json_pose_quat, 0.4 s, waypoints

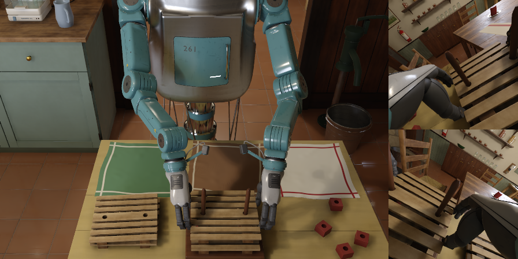R 665 -41 885, 1 22 -98, 100 -9 -1, 58, tips 9 10 124, 18 87 125, 4 80 124. L 662 159 888, 0 -19 -98, -100 -8 1, 65, tips 11 -8 124, 18 -89 125, 4 -89 125. Base. Camera 1398 -28 1779, -78 0 -62, 0 100 0
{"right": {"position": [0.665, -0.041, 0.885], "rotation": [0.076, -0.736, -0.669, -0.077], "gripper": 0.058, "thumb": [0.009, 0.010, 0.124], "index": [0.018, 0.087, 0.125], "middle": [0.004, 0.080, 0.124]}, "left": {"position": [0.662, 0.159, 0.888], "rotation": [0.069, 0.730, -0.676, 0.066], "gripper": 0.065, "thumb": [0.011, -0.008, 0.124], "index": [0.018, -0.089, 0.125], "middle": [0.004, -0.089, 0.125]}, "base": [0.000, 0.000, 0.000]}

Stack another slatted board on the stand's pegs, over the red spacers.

{"right": {"position": [0.663, -0.032, 0.880], "rotation": [0.073, -0.731, -0.674, -0.075], "gripper": 0.043, "thumb": [0.015, 0.013, 0.125], "index": [0.021, 0.082, 0.126]}, "left": {"position": [0.661, 0.150, 0.881], "rotation": [0.077, 0.725, -0.681, 0.074], "gripper": 0.068, "thumb": [0.015, -0.006, 0.124], "index": [0.021, -0.088, 0.125], "middle": [0.004, -0.088, 0.125]}}
